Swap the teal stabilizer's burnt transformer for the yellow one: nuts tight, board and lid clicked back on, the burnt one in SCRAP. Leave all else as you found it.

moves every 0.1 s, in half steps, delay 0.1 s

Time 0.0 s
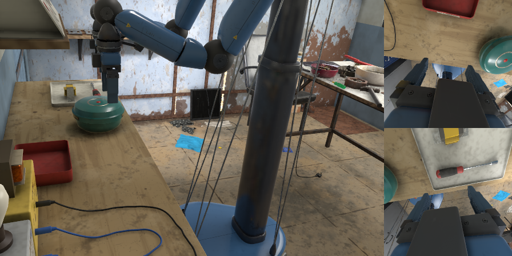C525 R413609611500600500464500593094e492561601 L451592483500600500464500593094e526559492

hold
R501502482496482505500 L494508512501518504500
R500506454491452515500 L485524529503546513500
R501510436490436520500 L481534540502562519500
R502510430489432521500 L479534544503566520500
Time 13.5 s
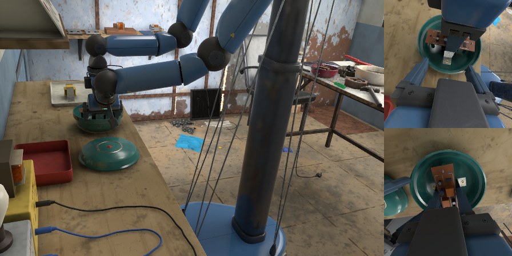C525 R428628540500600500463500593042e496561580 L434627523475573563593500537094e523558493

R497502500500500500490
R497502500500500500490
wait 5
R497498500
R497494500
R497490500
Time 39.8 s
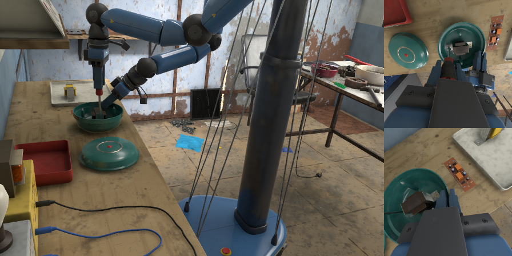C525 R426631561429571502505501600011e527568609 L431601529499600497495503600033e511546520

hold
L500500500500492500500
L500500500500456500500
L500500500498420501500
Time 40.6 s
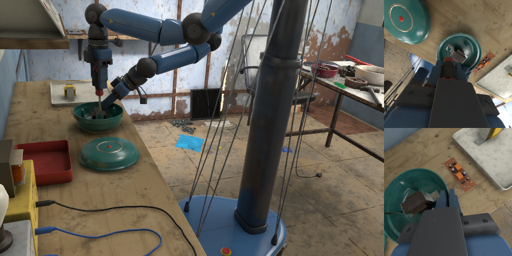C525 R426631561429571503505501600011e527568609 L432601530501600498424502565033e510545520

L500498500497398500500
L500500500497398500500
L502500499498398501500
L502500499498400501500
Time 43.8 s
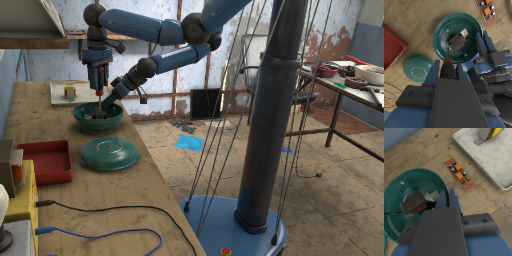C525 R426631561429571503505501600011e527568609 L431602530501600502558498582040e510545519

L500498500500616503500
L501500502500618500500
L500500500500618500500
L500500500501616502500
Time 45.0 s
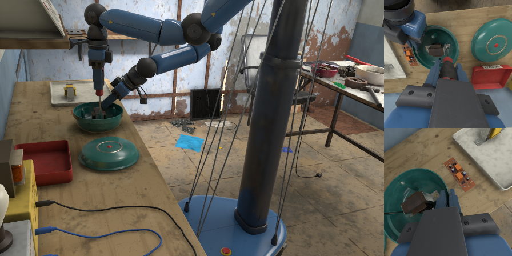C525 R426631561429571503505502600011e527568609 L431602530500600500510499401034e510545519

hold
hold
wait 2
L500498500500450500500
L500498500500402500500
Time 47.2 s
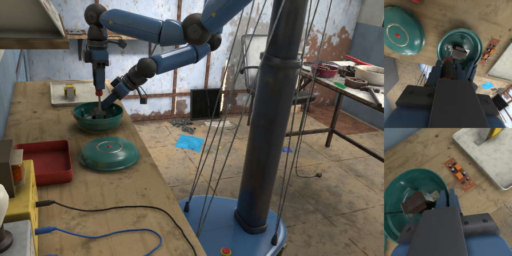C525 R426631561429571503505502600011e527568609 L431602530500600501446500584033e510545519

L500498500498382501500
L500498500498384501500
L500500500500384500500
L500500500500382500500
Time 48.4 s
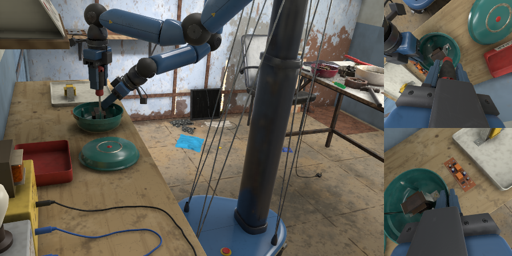C525 R426631561429571503505502600011e527568609 L431601529500600500465500406040e510545519

hold
hold
hold
L502500499500550500500
L500500500500600500500
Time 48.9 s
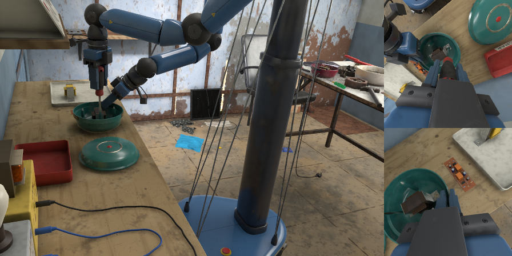C525 R426631561429571503505502600011e527568609 L431602530500600500465500406040e510545519

L500498500500616500500
L500498500500616500500
L500500500500616500500
L500500500500618500500
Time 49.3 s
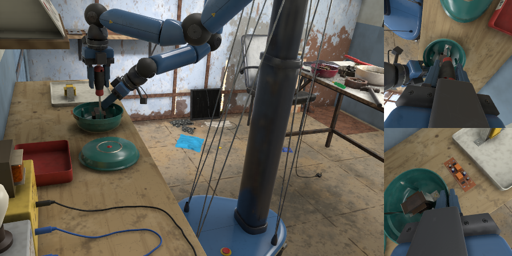C525 R426631561429571503505502600011e527568609 L431601530500600500408500461040e510545519

L500500500500618500500
L500500500500616500500
L500498500500616500500
L502498499500616500500
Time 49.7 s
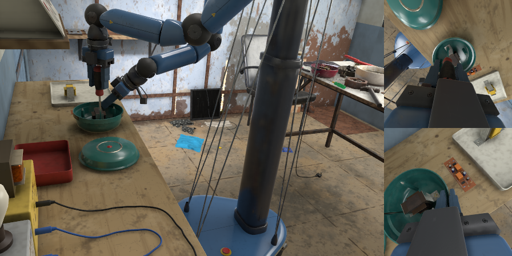C525 R426631561429571503505502600011e527568609 L431602530500600500412500548040e510545519

L502500499502618499500
L500500500502618499500
L500500500500616500500
L501500502498616501500
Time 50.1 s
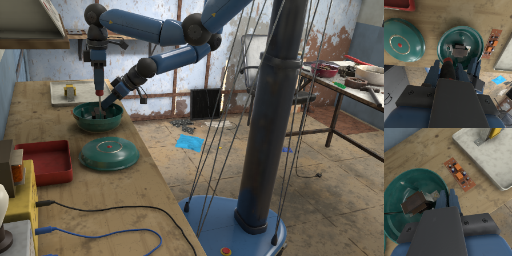C525 R426631561429571503505502600011e527568609 L431602529500600501483499599040e510545519

L501498502500618500500
L500498500500618500500
L499500498500616500500
L500500500500616500500
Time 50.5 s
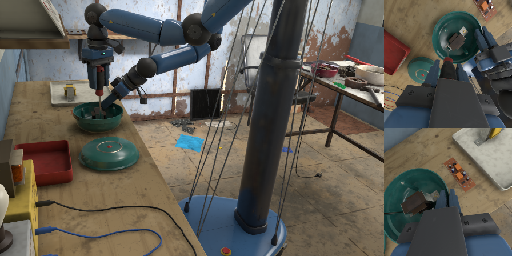C525 R426631562429571503505502600011e527568609 L431601530500600500566500575040e510545519

L500498500500616500500
L500500500500618500500
L500500500500618500500
L500500500500616500500
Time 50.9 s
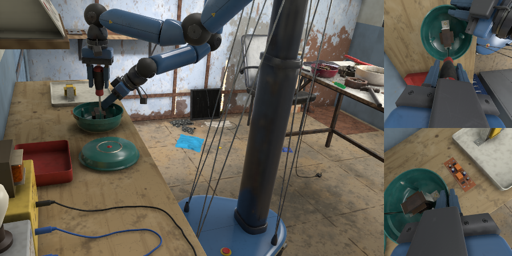C525 R426631562429571503505502600011e527568609 L431602529500600500600500495040e510545519

L501498502500616500500
L501498502500616500500
L500500500500618500500
L500500500500610500460
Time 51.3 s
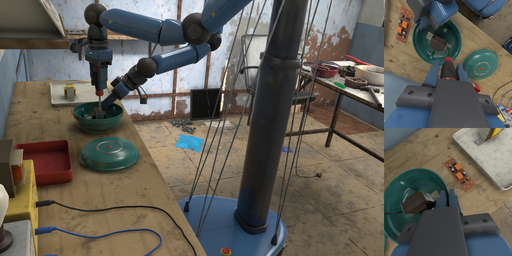C525 R426631562429571503505502600011e527568609 L431601530500600500558500419040e510545519

L500500500500568500500
hold
hold
hold
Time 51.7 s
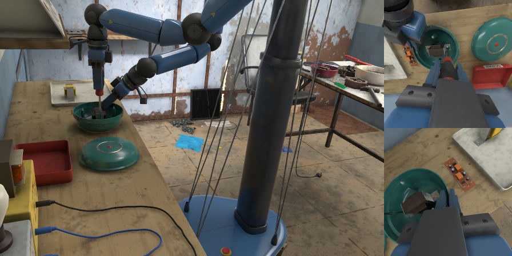C525 R426631562429571503505502600011e527568609 L431602530500600500510500400034e510545519

hold
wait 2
L500498500500450500500
L500498500500402500500
L500498500500386500500
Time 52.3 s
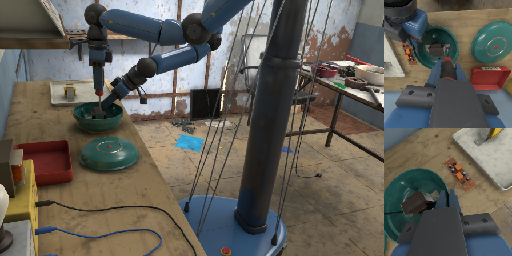C525 R426631562429571503505502600011e527568609 L431602530500600500525500403033e510545519

L500498500500384500500
L500498500500382500500
L500500500500382500500
L500500500498384501500
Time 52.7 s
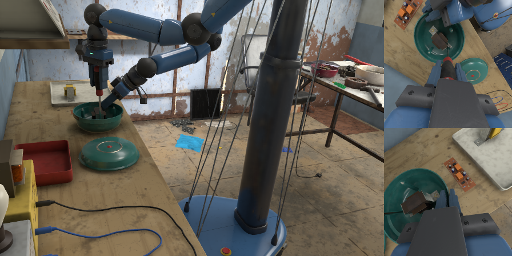C525 R426631562429571503505502600011e527568609 L431602530501600500591499459033e510545519

L500500500498384501500
L500498500498384501500
L500498500500382500500
L500500500500382500500
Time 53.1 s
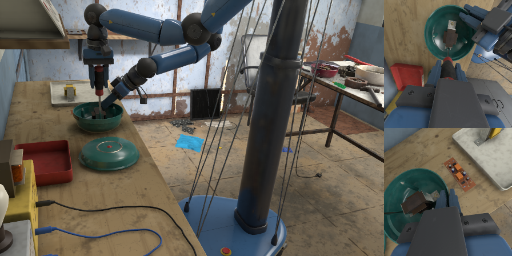C525 R426631562429571503505502600011e527568609 L431602530501600500589499545033e510545519

L500500500498384501500
L500500500498384501500
L499498498498382501500
L499498498498382501500
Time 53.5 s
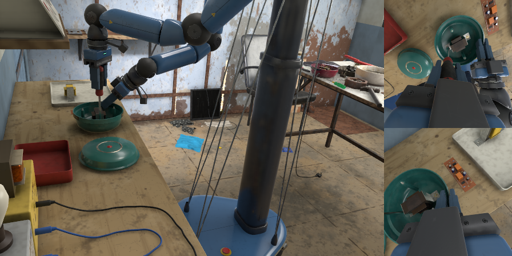C525 R426631562429571503505502600011e527568609 L431602530500600500521500598033e510545519

L499498498498384501500
L499500498498384501500
L500500500498384501500
L500500500498384501500
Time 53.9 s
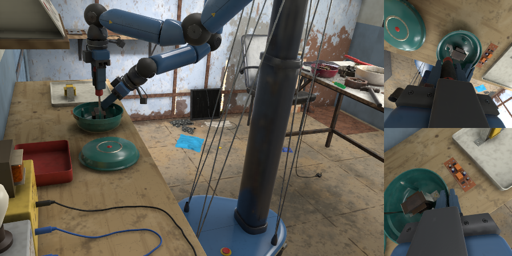C525 R426631562429571503505502600011e527568609 L431602530500600501436500577033e510545519

L500500500498382501500
L500500500498382501500
L502500499498384501500
L500500497500384500500
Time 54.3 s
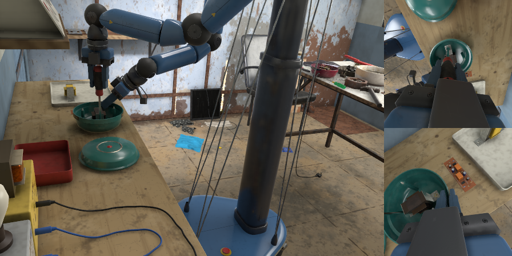C525 R426631562429571503505502600011e527568609 L431602530500600500400500498033e510545519

L499498498500382500500
L500498500497382500500
L500500500497392500510
L500500500500434500507
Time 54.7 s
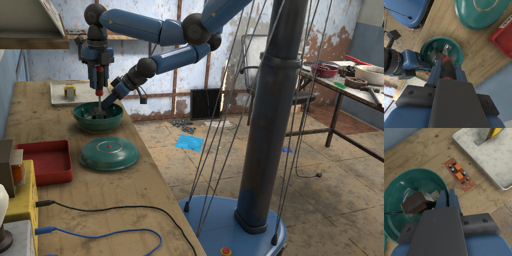C525 R426631562429571503505502600011e527568609 L431602530500600500439500421033e510545519

L502498499500478500500
hold
L500500500
hold
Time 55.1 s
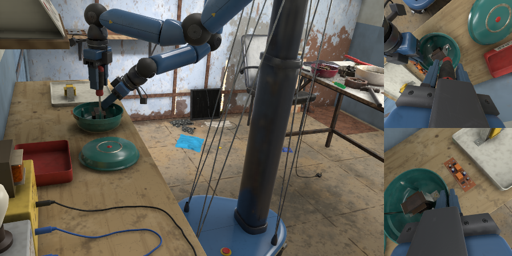C525 R426631562429571503505502600011e527568609 L431601529500600500465500406043e510545519

hold
hold
hold
L500500500500548500500
L500500500500598500500
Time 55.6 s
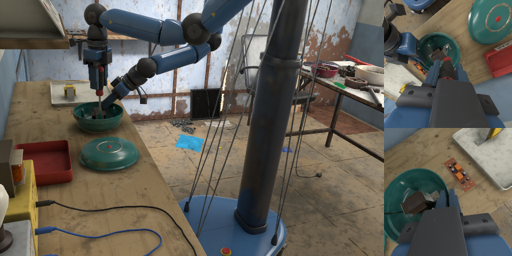C525 R426631562429571503505502600011e527568609 L431602529500600500465500406040e510545519

L500498500500616500500
L501498502500618500500
L501500502500616500500
L500500500500616500500
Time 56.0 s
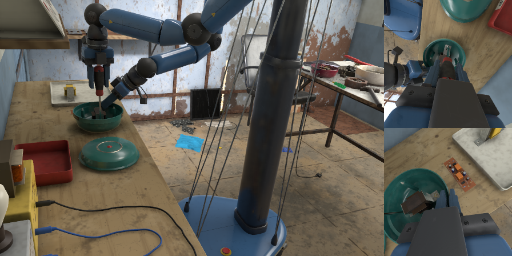C525 R426631562429571503505502600011e527568609 L431601530500600500408500462040e510545519

L500500500500616500500
L502500499500618500500
L502500499502618499500
L500500500502616499500
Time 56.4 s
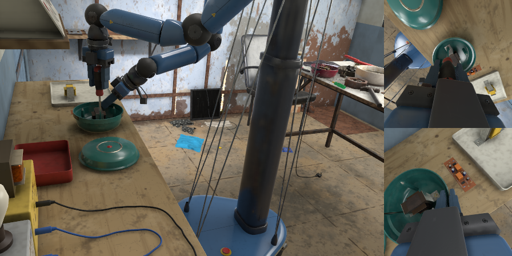C525 R426631562429571503505502600011e527568609 L431602530500600500413500548040e511546519

L500498500500616500500
L500498500500618500500
L500500500500618500500
L500500500500616500500
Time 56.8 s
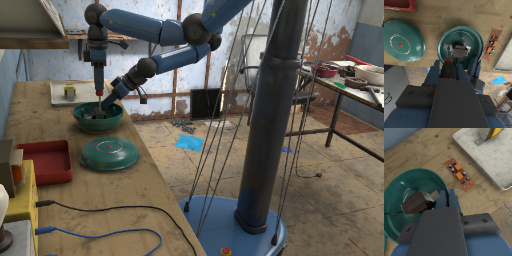C525 R426631562429571503505502600011e527568609 L431602530500600500483500599040e510545519

L500500500500616500500
L500498500500618500500
L500498500500616500500
L500500500500616500500
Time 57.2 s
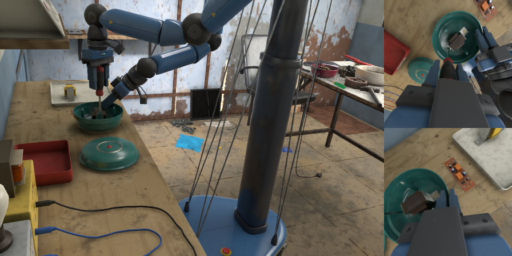C525 R426631562429571503505502600011e527568609 L431602530500600500566500575040e510545519

L500500500500618500500
L500500500500618500500
L500500500500616500500
L501498502500616500500
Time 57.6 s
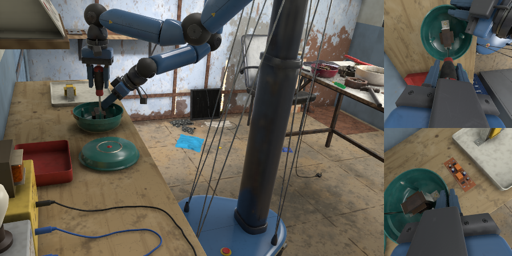C525 R426631562429571503505502600011e527568609 L431602529500600500600500494040e510545519

L501498502500616500500
L502500499500616500500
L500500500500616500500
L500500500500610500460
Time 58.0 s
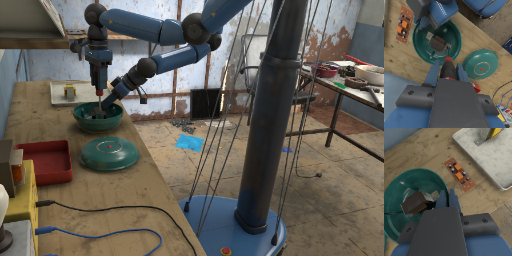C525 R426631562429571503505502600011e527568609 L431602530500600500558500419040e510545519

L500500500500568500500
L500500500500522500500
hold
hold
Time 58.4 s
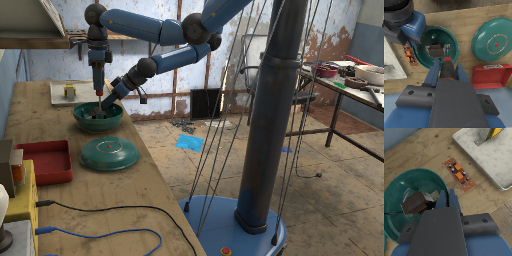C525 R426631562429571503505502600011e527568609 L431602530500600500510500400035e510545519

hold
hold
hold
L500498500500450500500
L502498499500400500500
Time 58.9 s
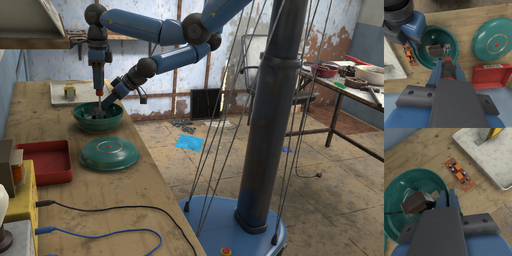C525 R426631562429571503505502600011e527568609 L431602530500600499515499401030e510545519

L500498500500386500500
L500498500500384500500
L500498500500382500500
L500498500500384500500
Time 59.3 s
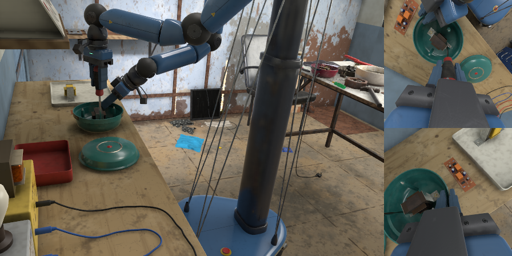C525 R426631562429571503505502600011e527568609 L431602530501600500586499449030e510545519

L500498500500384500500
L500498500498382501500
L500500500498384501500
L500500500498384501500
